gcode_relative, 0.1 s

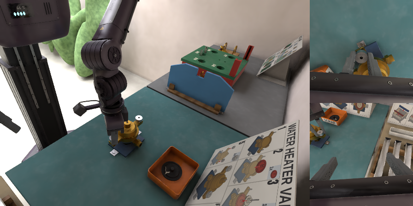R 385 -270 194, 74 30 -60, 42 -91 5, 110. L 494 -13 86, 0 0 -100, -84 55 0, 25. Base. Camera 799 -279 548, -42 68 -61, 80 59 11

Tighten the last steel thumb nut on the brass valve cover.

T2 G91 G1 X0.0 Y0.0 Z0.0 A0.0 B0.0 C0.0 S0.1
